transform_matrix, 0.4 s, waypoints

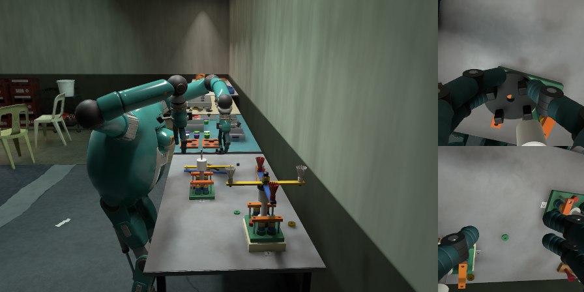R 314 -346 1137, -1 21 -98, -40 90 20, 60, tips 0 -39 145, 12 37 147, -12 38 146. L 435 59 1007, 1 0 -100, 40 -92 0, 25, tips 0 22 145, 12 -12 144, -12 -28 147. Base. Camera 605 -1543 1506, -12 95 -29, 99 13 1
right matrix: -0.917 -0.398 -0.007 0.314 -0.391 0.896 0.210 -0.346 -0.078 0.195 -0.978 1.137; gripper: 0.060; thumb: 0.000 -0.039 0.145; index: 0.012 0.037 0.147; middle: -0.012 0.038 0.146
left matrix: 0.917 0.399 0.010 0.435 0.399 -0.917 0.004 0.059 0.011 0.001 -1.000 1.007; gripper: 0.025; thumb: 0.000 0.022 0.145; index: 0.012 -0.012 0.144; middle: -0.012 -0.028 0.147
base: 0.000 0.000 0.000

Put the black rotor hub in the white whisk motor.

right matrix: -0.917 -0.398 -0.006 0.314 -0.391 0.896 0.210 -0.346 -0.078 0.195 -0.978 1.137; index: 0.012 0.038 0.147; middle: -0.012 0.037 0.146
left matrix: 0.993 0.114 0.003 0.391 0.114 -0.993 0.002 0.009 0.004 -0.001 -1.000 1.064; gripper: 0.010; thumb: 0.000 0.011 0.141; index: 0.012 -0.013 0.143; middle: -0.012 -0.010 0.142
